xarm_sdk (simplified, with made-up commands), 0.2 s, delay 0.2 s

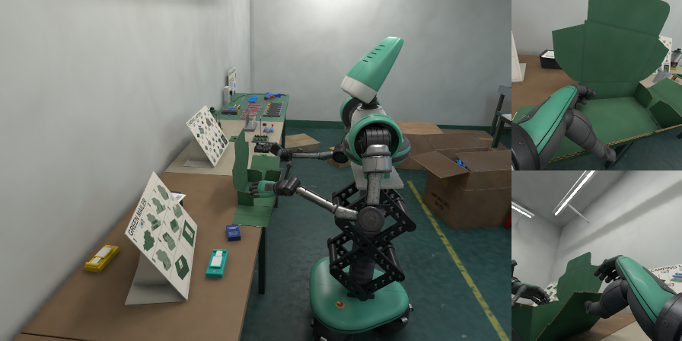R 479 -250 115, 26 96 -11, 43 -1 90, 54, tips 15 12 124, 21 82 125, 4 81 125, -12 82 122, -27 84 109. L 472 99 75, 10 -74 -66, -99 -2 -13, 96, tips 15 18 120, 21 -110 122, 4 -110 123, -11 -104 120, -30 -106 101. Base. Camera 319 1517 824, 13 -90 -41, -99 -14 0
right.set_servo_cartesian([479.2, -250.0, 115.3, 97.0, -24.4, 161.7])
right.set_gripper_position(480)
right.move_thumb(15.0, 12.3, 124.0)
right.move_index(20.7, 81.9, 125.0)
right.move_middle(3.6, 80.9, 125.0)
right.move_ring(-12.4, 81.7, 122.0)
right.move_little(-27.4, 83.8, 109.1)
left.set_servo_cartesian([471.8, 98.8, 74.7, -169.3, -47.5, -96.5])
left.set_gripper_position(850)
left.move_thumb(15.4, 18.3, 120.0)
left.move_index(20.9, -109.9, 121.6)
left.move_middle(4.3, -110.2, 122.7)
left.move_ring(-10.5, -103.9, 120.4)
left.move_little(-30.4, -106.0, 101.3)
base.move(0.0, 0.0, 0.0)

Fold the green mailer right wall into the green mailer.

right.set_servo_cartesian([479.8, -249.9, 114.8, 97.0, -24.5, 161.7])
right.move_thumb(15.1, 12.3, 124.1)
right.move_index(20.7, 81.8, 125.0)
right.move_ring(-12.4, 81.8, 122.0)
right.move_little(-27.4, 83.9, 109.0)
left.set_servo_cartesian([473.2, 98.8, 74.5, -169.7, -47.8, -96.3])
left.move_thumb(14.7, 17.6, 119.4)
left.move_index(20.9, -109.7, 121.5)
left.move_middle(4.3, -110.5, 122.8)
left.move_ring(-12.8, -109.0, 120.8)
left.move_little(-27.5, -105.5, 101.3)
